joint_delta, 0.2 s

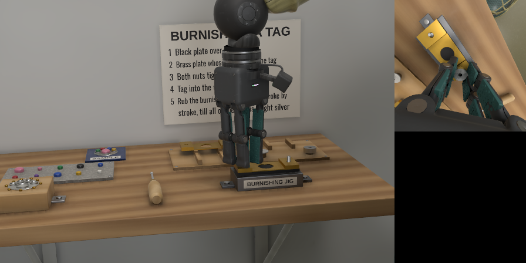R joints 146 27 50 121 -48 -63 58, 560 -38 57, -1 1 -100, -14 99 1, 21. Torso joints 398. Camera -155 589 334, 78 -58 -24, -60 -80 -3

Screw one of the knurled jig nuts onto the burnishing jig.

R548459442501548547733479
